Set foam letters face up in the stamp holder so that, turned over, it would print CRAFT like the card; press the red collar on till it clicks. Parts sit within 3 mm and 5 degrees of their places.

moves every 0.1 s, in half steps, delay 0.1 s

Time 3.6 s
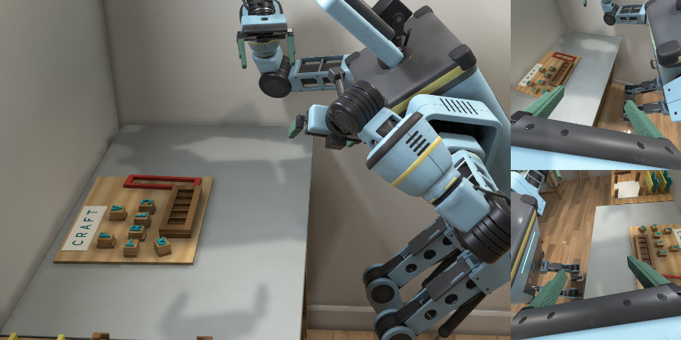C527 R499664702510568427402496483110e505698771 L525663598475562574596525512110e594677533

hold
B500501501
B502504503
B503508506
B505512509
B506516512
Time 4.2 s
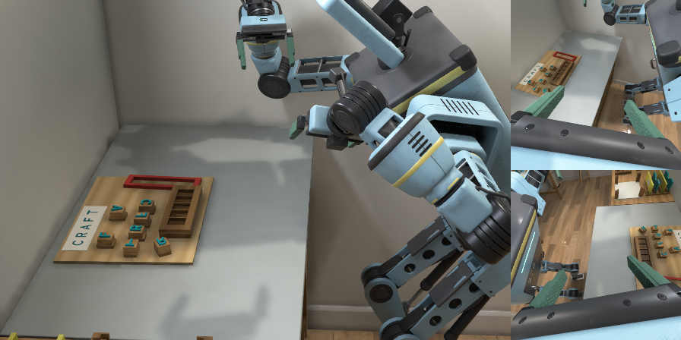C527 R499664699511568427402496482110e503698769 L525663596474562574596525513110e595677531

B508519514
B509523517
B510526519
B511529522
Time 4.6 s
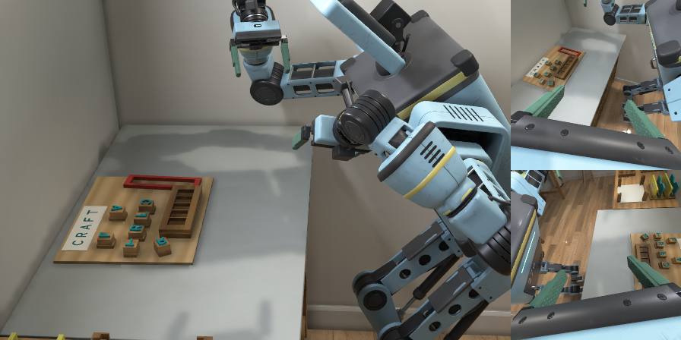C527 R496664686514568428403496478110e497698756 L526663584471562573595525517110e599677523

B512531524
B513533525
B514535526
B514537527
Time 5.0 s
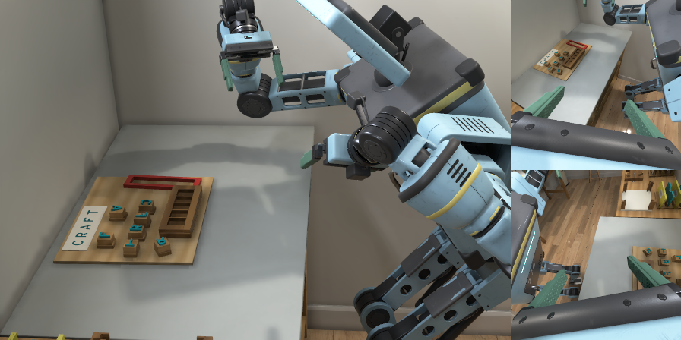C527 R492664664519568429404496471110e488698734 L530663564466562570594525524110e606677508

B515538528
B515538529
B515538530
B514538529
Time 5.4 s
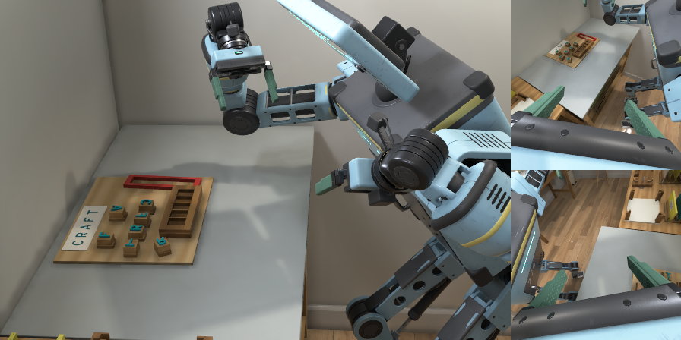C527 R489664637525568431407496463110e480698706 L535663541460562567591525532110e616677492

B514538528
B514537527
B514535527
B513533526
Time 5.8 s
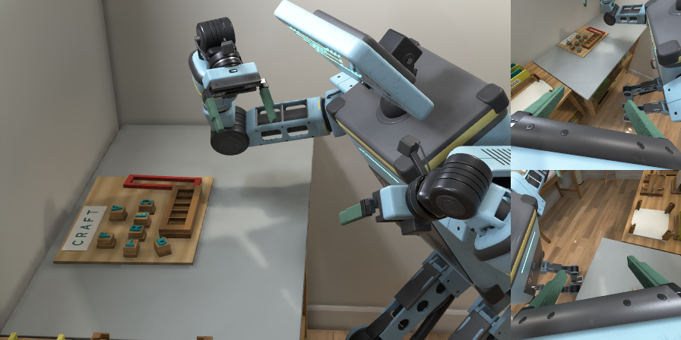C527 R489664607532568434411496454110e472698672 L544663516453562563588525541110e631678473

B512531524
B511529521
B510526519
B509523517
